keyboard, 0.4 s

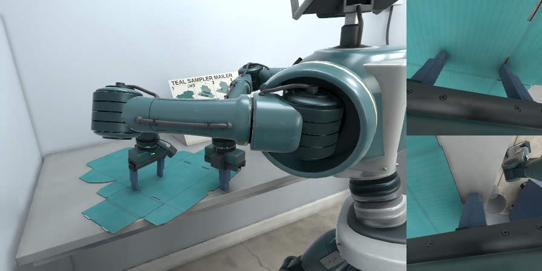R 36 409 713, -3 100 3, 77 4 -64, 0. L -204 404 776, -16 98 14, -65 0 -76, 90. Base. Camera 421, -2 33 94, 100 7 0

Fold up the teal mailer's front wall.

R> a8 r4 w10
